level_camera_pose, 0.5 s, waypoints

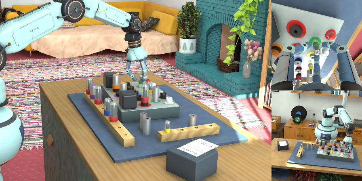R 30 541 1873, 18 98 0, 98 -18 -4, 34, tips 0 -25 146, 21 12 146, -22 12 146. Base. Camera 646, 0 31 95, 100 -1 0
R508635718518598500598482496034t500500500i500500500m500500500 B500500500

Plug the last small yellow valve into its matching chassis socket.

R508629717518598500598482496037t500499501i502501500m499501500
